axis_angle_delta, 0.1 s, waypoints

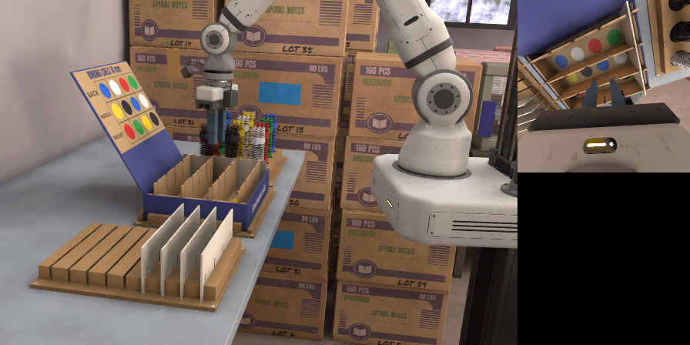R 533 -104 153, 0 0 -100, -46 -89 0, 22. Base. Camera 458 1178 447, -2 -96 -28, -100 1 4

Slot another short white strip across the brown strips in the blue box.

position: 0.8 5.8 -0.3; rotation: 0.01 0.01 -1.00 10.5
base: 0.0 0.0 0.0
